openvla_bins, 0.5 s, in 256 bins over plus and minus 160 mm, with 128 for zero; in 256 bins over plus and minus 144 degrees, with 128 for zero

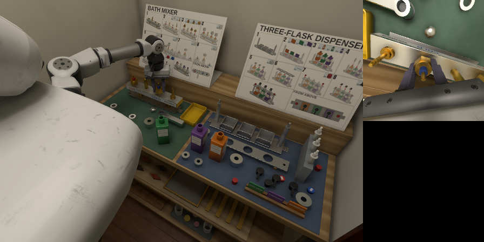R -110 -155 1004, 1 71 70, -100 1 0, 34. Camera 676, -1 -72 -69

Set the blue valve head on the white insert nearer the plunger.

130 129 127 128 128 128 52
